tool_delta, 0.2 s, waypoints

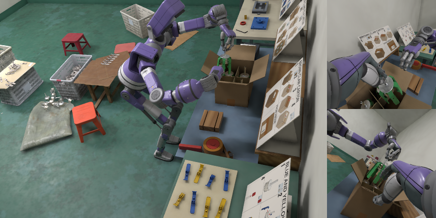R 162 1037 1347, 23 85 48, 37 -53 76, 62, tips 15 9 124, 24 85 125, 6 85 125, -10 41 66. L 227 946 1496, -23 92 -31, -65 9 76, 0, tips 15 -38 124, 23 -47 125, 5 -56 125, -10 -43 55. Base. Camera 1326, -10 67 73, 99 14 0

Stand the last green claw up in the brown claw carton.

R500500500500500500499t500500500i500500500m500500500r500500500 L508493517500501503500t500491497i499503499m500507497r500500500 B500500500
